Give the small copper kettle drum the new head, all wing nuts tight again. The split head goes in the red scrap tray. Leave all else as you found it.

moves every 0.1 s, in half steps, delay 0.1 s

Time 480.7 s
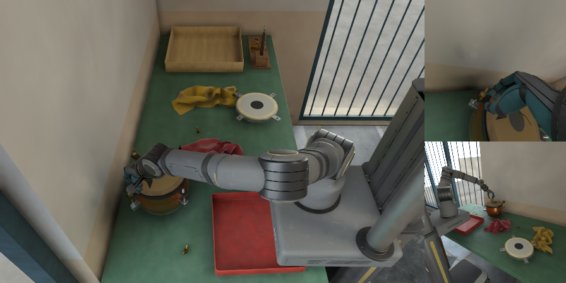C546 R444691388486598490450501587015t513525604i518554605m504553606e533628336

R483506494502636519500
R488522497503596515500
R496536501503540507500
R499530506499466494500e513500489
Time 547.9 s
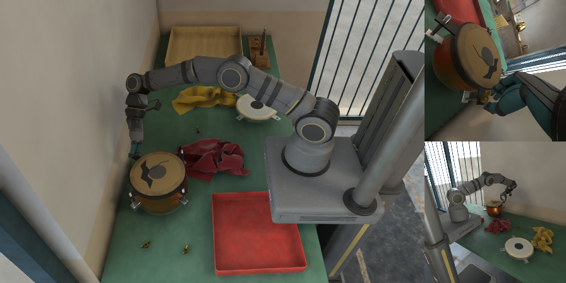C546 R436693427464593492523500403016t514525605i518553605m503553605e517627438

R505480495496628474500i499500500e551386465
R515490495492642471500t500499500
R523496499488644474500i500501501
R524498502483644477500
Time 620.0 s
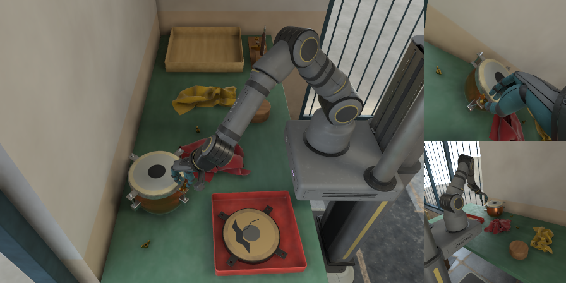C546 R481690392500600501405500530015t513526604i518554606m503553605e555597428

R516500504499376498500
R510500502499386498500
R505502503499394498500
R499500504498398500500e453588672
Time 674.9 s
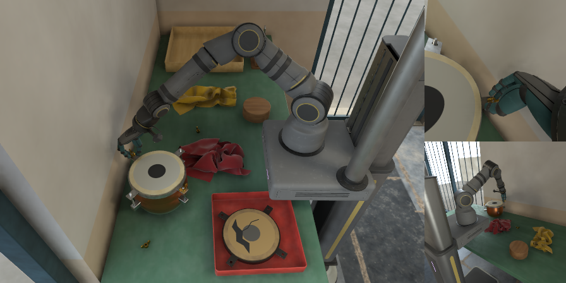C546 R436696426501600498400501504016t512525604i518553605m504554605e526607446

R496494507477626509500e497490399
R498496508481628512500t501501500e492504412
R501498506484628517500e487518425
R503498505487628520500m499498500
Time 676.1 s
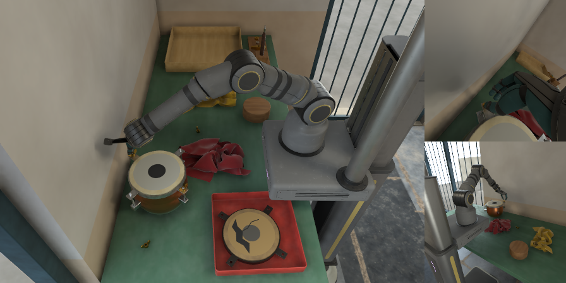C546 R435691427475597494474499597014t514527605i518553605m503553605e523610423

R511494498514356477500t499499500m500501500
R513498497519356480500
R514500495522356485500t499499500
R512502495525358489500
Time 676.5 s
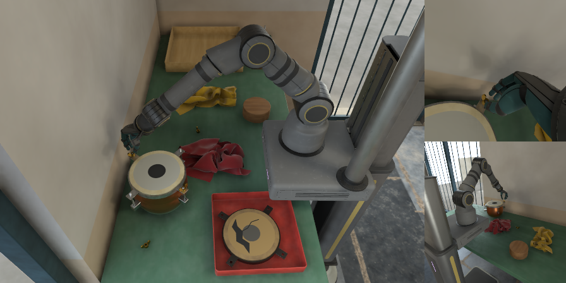C546 R437690426496600492409500542015t513526605i518553605m503553605e529602435

R509502496526360496500
R509502498526360502500
R506498499523358507500e501598671
R501494502521356515500
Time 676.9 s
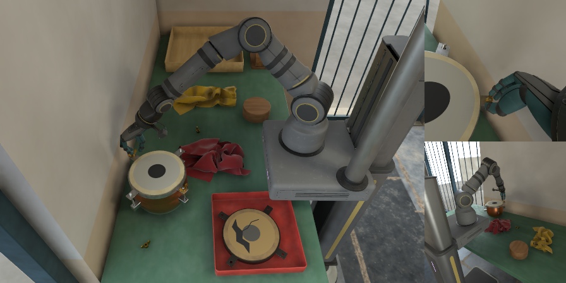C546 R439691425499600507405501469016t513525605i518553605m503554605e529605452

R498492508516356520500
R495494511512356526500
R493498511508354527500
R491502512502354527500
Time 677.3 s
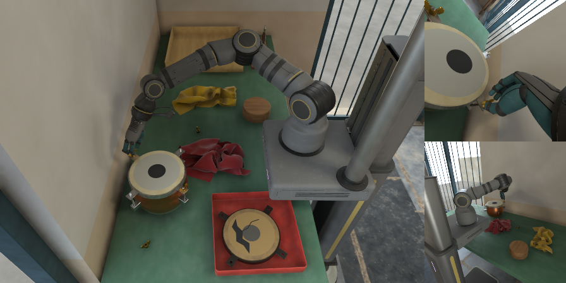C546 R438690427476597507474501404016t513525605i518553605m503554605e527634475

R493512511498378524500
R497530505497424514500
R500536500500490502500
R497524495501562486500e524490530
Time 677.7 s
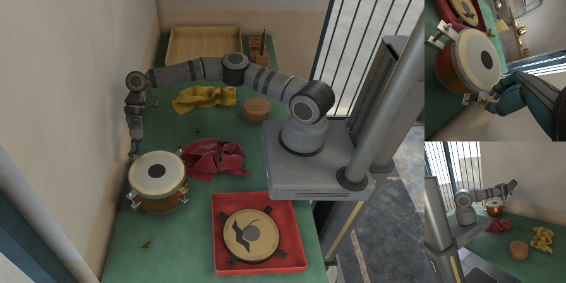C546 R437693427466594490528500404016t513525605i518553605m503554605e520644469

R497508493501612478500e540450547
R496498491496638472500
R494496490489644475500
R494498492483644477500
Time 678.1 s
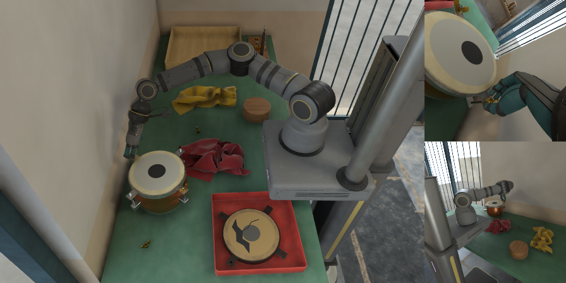C546 R436695426482598510454501411017t512524605i518553605m503554605e526633474

R493500496478644480500
R494500501475642486500m500499501
R493496503473640492500t502502500e499396350
R492492506474640498500
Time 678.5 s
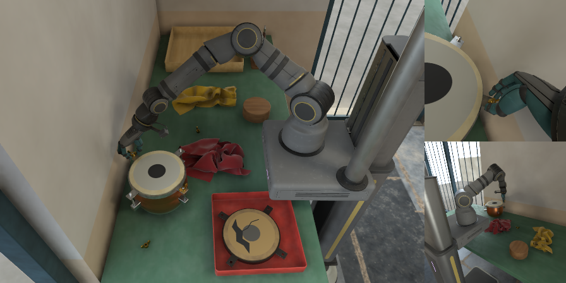C546 R436696425500600503403501476017t511524605i518553605m503555606e526610454

R492490508474640504500t502502500
R493490511475642511500t502502499m501497499
R498490510478644515500e494502396
R500492508481646520500e487522415
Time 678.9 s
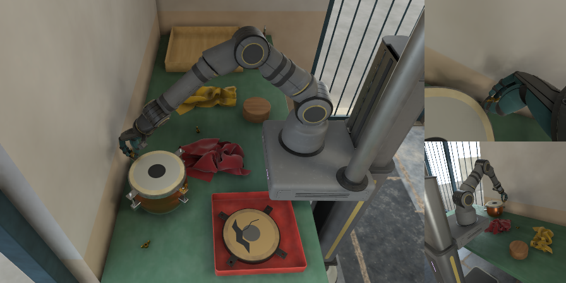C546 R435696426493599489418501557016t513525604i518553605m504554606e525606431

R503494507486646525500e476540427
R503496503491646529500m499497498
R504498501496632526500
R504498499498588516500
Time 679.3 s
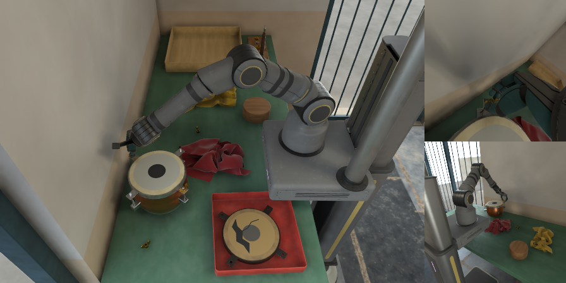C546 R435695427473596494481500598016t513525604i518553605m504553605e522611422

R504498499500542508500
R502498500
Rt500502500
hold
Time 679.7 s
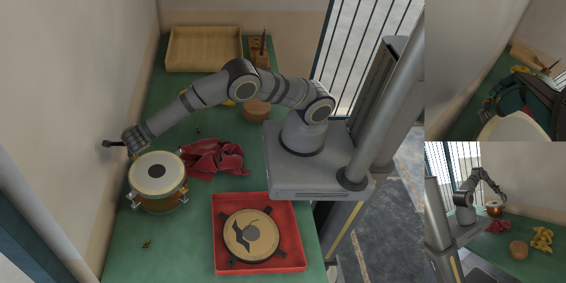C546 R435695427467594503509500600015t513525604i518553605m503553605e519618417

hold
hold
Rm500499500
Rt500501500
hold
R501498502
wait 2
R500488502
R500478500500492498500
R498472501502452490500t500501500
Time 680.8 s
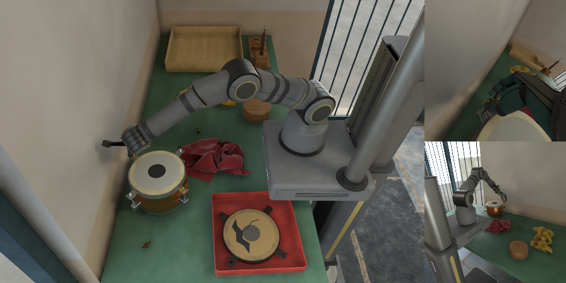C546 R435694427467594503509500600015t513525604i518553605m503553605e520617418

R498476501503404480500t501500500m500499499
R501482502506370475500t500499500
R508490500510358474500m500501500
R513496497518356477500e533452576
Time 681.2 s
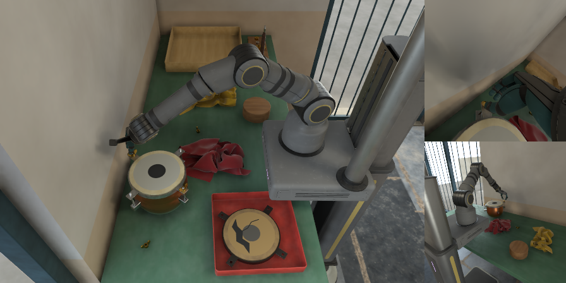C546 R435691427478597492464500593014t513526604i518553605m503552605e524608423

R513500497521356482500e524470588
R513500497524358487500e514490604
R511502496524360493500e507512625
R509502496525360500500
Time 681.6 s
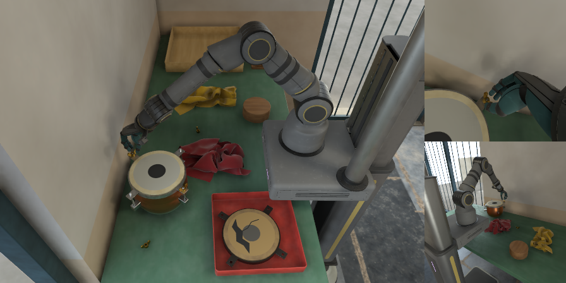C546 R438691426498600494405501532016t513525604i518553605m503553605e529602437

R507500497525358506500
R502496500524356512500
R501494506521356517500
R498494510513356522500
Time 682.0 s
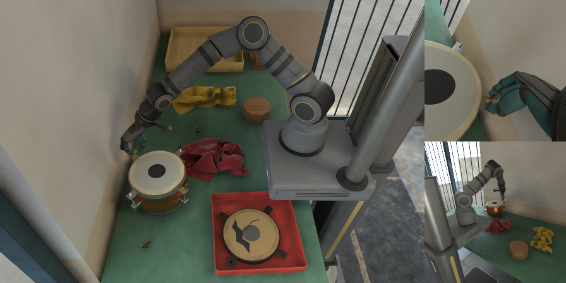C546 R439691425494599511420502440016t513525604i518553605m503553605e529618468

R495496513509356525500
R493500513504356528500
R491506512500360527500
R494522507497400520500
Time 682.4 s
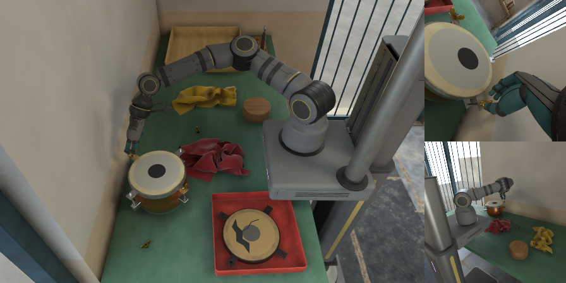C546 R438690427471596502495501400016t513525604i518553605m503553605e523640473

R500538502498452508500
R500534498499528494500e510510517
R497516493502590482500e534468541
R496502491498628475500e542430541
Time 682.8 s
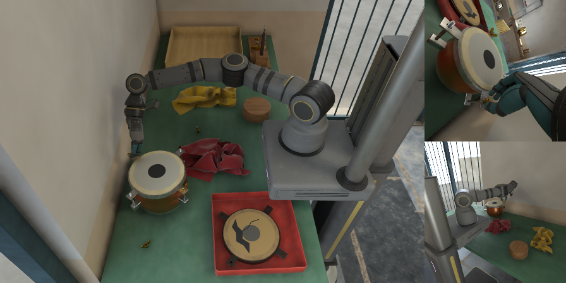C546 R437695427468595495516500401016t513525604i518553605m503553605e522644472

R496496489492642471500e533394510
R494498492486644474500e520374470
R493500494481644477500
R492500498477644482500
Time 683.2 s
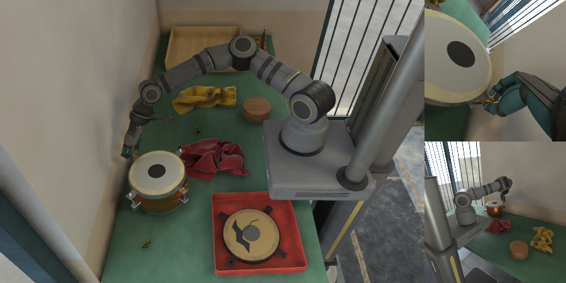C546 R436696426488599511436501423017t511524605i518553605m504554605e526624469

R493498503474646488500t502501500
R493494504474644496500t502502500
R492488508473642502500t502502500e503442340
R493488511473642508500t502502500m500498500e502472361
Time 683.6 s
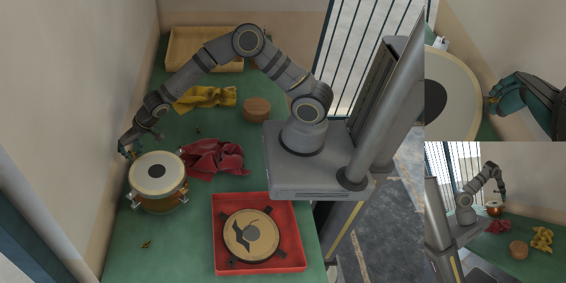C546 R436697425502600501401502488017t512524605i518553605m504555605e525608449

R495490511476644515500m500497500e499496385
R498492510481646520500t501501500
R501494506484646523500t500500499
R503496505490646526500m500497499
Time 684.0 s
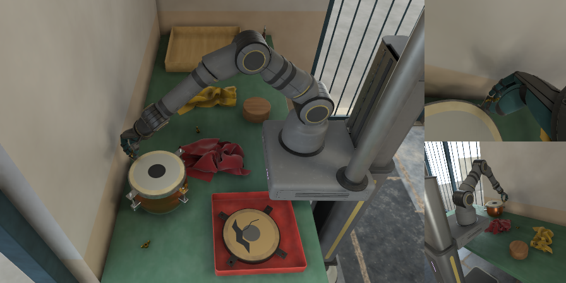C546 R435695427487598488435501576016t513525605i518553605m504554606e525607424

R506496501494642527500
R506490499499606520500t500502500
R504480499m499498499
R500474500501480496500
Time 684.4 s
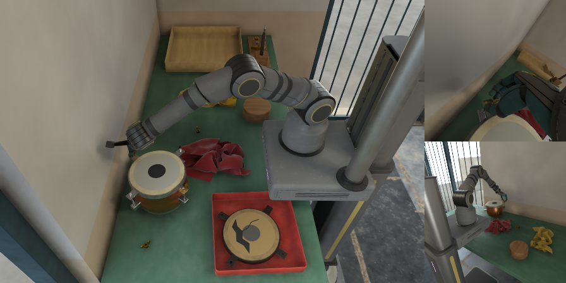C546 R435695427468595500501500600017t512524604i518553605m504553606e521616416

R498474501502416484500t501502500
R502480500506374475500e544422558
R510488500510360474500t500499500m500501500e541430571
R515496497516356477500t500499500m501502500e535446576
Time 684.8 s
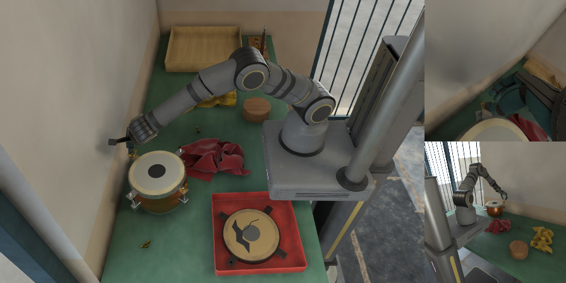C546 R435691427479597491458500591014t513526604i518553605m503552605e526606423

R519500496521356480500e527462585
R517500496524356487500
R515500495525360491500
R511502496525360498500
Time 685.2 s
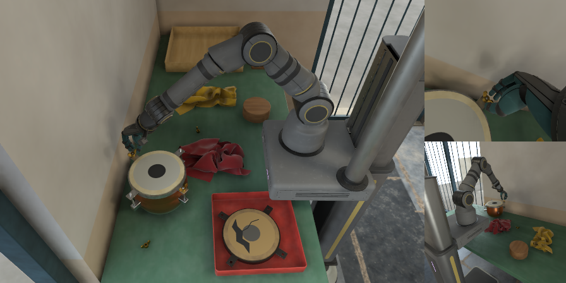C546 R439691426499600495403500526015t513525604i518553605m504553605e530601440

R507500497526358504500
R502496499524356512500
R499492504521356517500
R494492507515356522500
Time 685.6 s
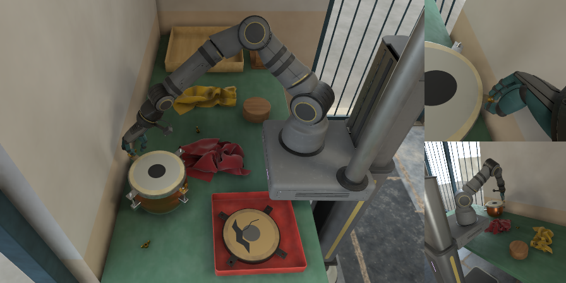C546 R440692425494599511418501443016t513525604i518553605m504553605e529615467

R491496512511356525500
R489498514506356526500
R487502513500358527500
R490516508497390520500
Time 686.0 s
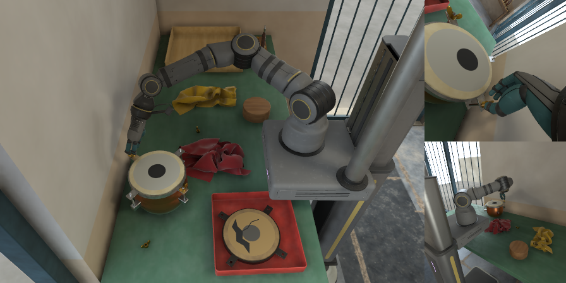C546 R438690427474596506480501402016t513525604i518553605m504553605e526635475

R495536503497438512500
R500536502499478504500
hold
hold
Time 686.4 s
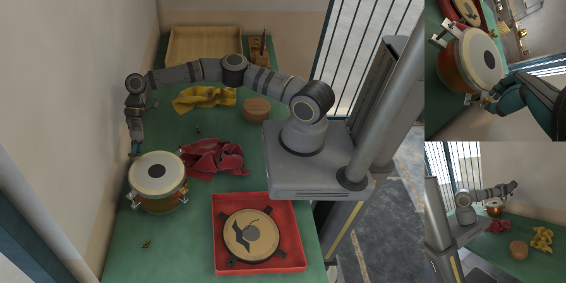C546 R437695427466594490529500404016t513525604i518553605m504553605e519645468

R500500500
hold
hold
R499498496502550490500e525484533
R498496491503598480500
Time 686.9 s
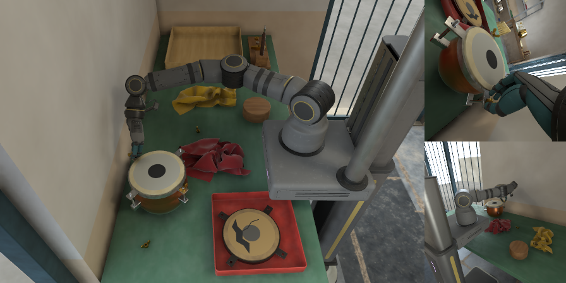C546 R437696427467594490528500404016t513525604i518553605m504553605e520645469

R496494489498636475500
R496496489492642473500
R494498492485644476500
R493500494480644479500
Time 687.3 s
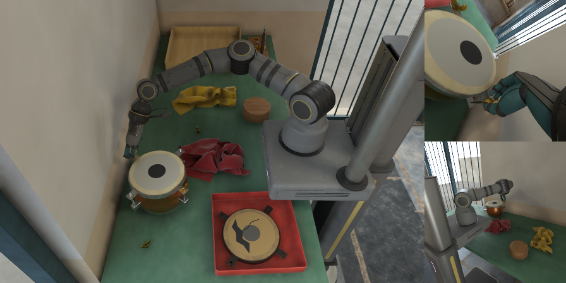C546 R437696426483598510453501412017t512524605i518553605m504554605e526628472

R494500499477646484500e501366375
R494498501474646490500t502502500
R493494504472644496500m499499501
R492488508472642504500t502502500
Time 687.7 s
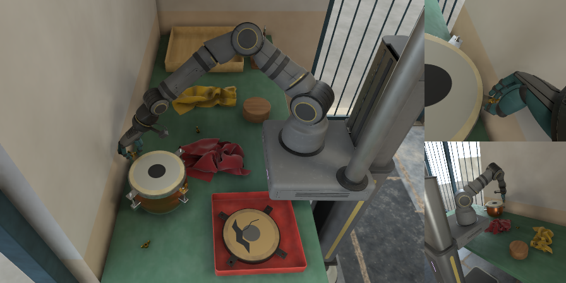C546 R436697425501600503402502480017t512524605i518553605m504555605e526608448

R493488511475642511500t502502500m499498500
R495490511476644515500
R498492510479644520500m500497499e492520404
R501494506484646523500e483538422
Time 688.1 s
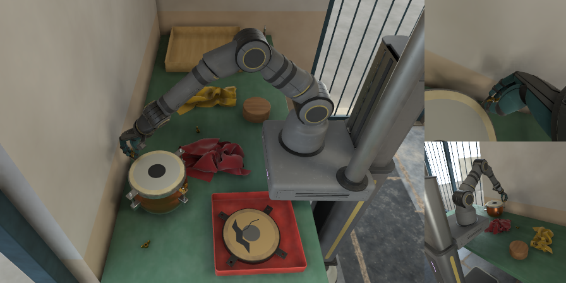C546 R435696426492599488421501561016t513525605i518553605m503555606e526606425

R503496505490646526500m500497499
R506496501496640528500t500502499
R506490499499602520500t500502499m500498498
R504480499500548510500
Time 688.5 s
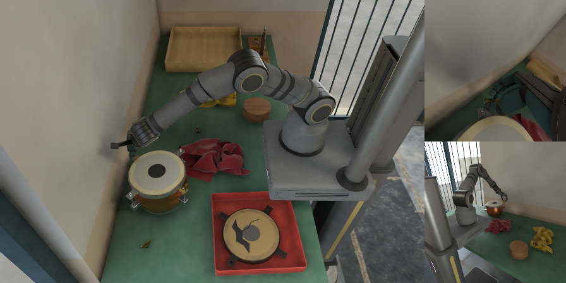C546 R435695427469595498495500600016t513525605i518553605m503553606e521616415

R500474500501472494500
R498474501502412482500
R506480499508372475500t499500500m501498499
R516490500512360474500t500499501m500501501
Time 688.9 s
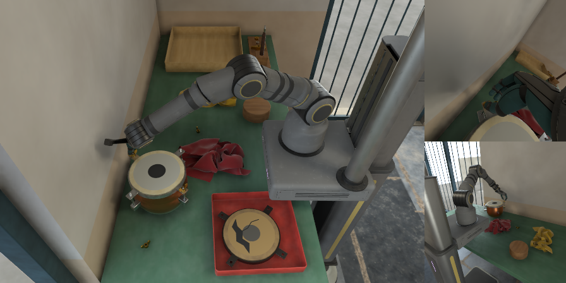C546 R435691427474596494477500597014t513526604i518553605m503552604e525608419

R525496498518356477500
R527500498521356480500t500499500
R525500498524354485500
R519502496527354492500
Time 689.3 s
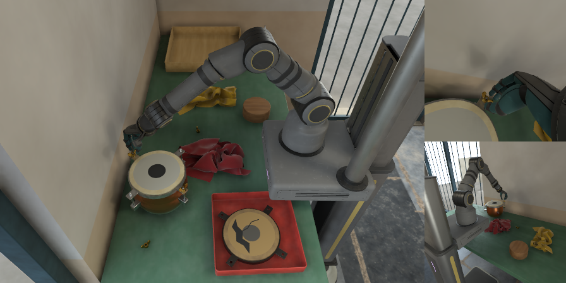C546 R440691426496600492410500544015t513525605i518553605m503553605e531600432

R513502497527354498500e503532671
R509500498526356504500e500572691
R502494500522356511500
R495490505518356519500
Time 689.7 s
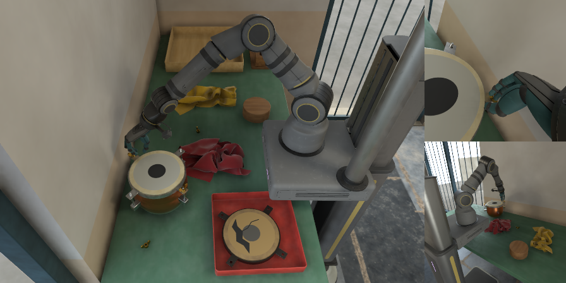C546 R443692425498600509409502459015t513525604i518553605m503553605e531609462

R488490509513356524500
R483494512510356527500
R478500513504356528500
R479506511500360527500
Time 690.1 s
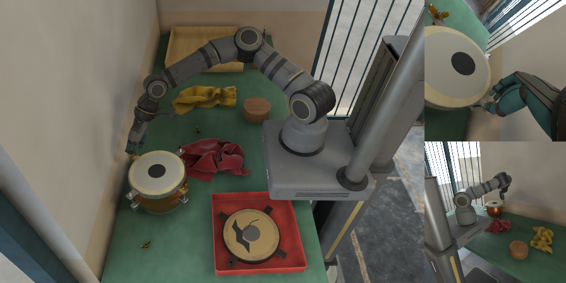C546 R440690427476597507474501404015t513525604i518553605m503553605e526636476

R486522509497400520500
R493536503498452510500
R497532497501528494500
R497514493502590482500e532466540
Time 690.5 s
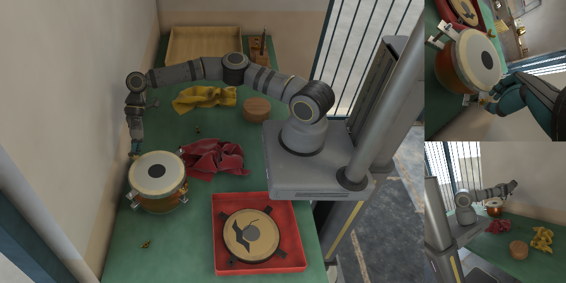C546 R437695427467594490527499404015t513525604i518553605m503553605e520645470

R496500491500628475500
R496496489494642474500
R494498490488644474500
R493500494481646477500
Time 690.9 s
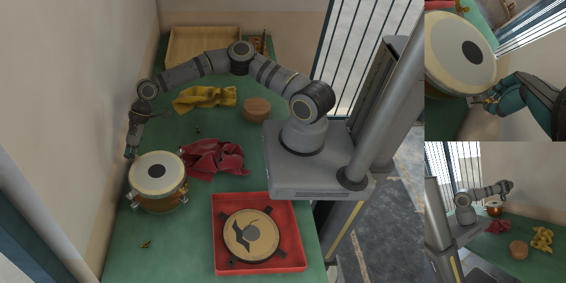C546 R437696426479597509465501406017t512524604i518553605m503554605e525635474

R494500499477646482500
R494498501474646490500t502502500
R493492504474644498500t503502500
R492488508472642504500t503503500e506446337
